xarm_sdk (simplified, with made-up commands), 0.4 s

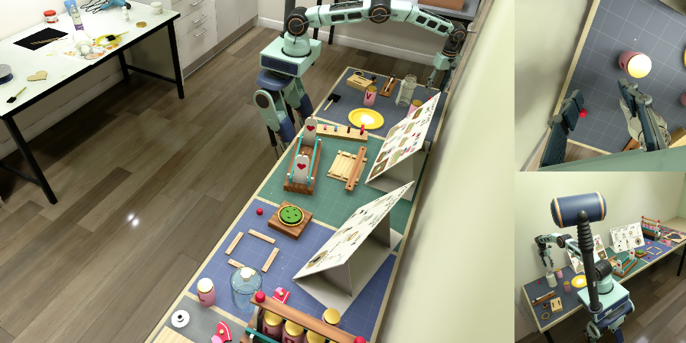R 698 180 153, 0 0 -100, -76 -64 0, 66. Base. Camera 702 -1634 1141, -34 63 -70, 88 48 1
arm.set_servo_cartesian([698.4, 179.6, 153.2, -180.0, -0.2, -49.9])
arm.set_gripper_position(404)
base.move(0.0, 0.0, 0.0)

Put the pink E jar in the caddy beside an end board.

arm.set_servo_cartesian([651.5, 122.5, 137.2, -180.0, -0.4, -42.5])
base.move(0.0, -0.2, 0.0)
